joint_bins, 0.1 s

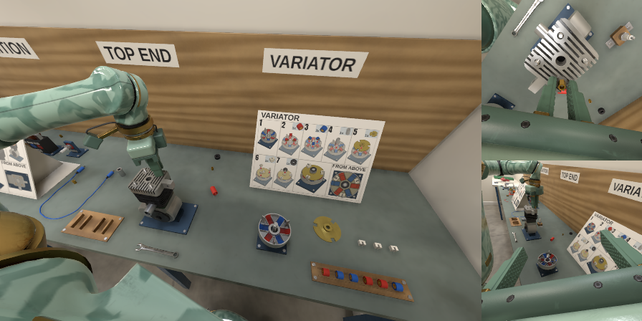R joints 10 38 29 131 -89 97 -87, 353 -235 352, 25 96 -12, 91 -19 36, 110. L joints 67 87 -52 133 134 -119 41, 333 371 225, 0 1 -100, 70 71 1, 17. Torso joints 323. Base. Camera 146 35 562, 65 30 -70, 43 -90 0

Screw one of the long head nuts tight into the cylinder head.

128 128 128 128 128 128 128 255 129 128 128 128 129 127 174 40 128 128 128 128
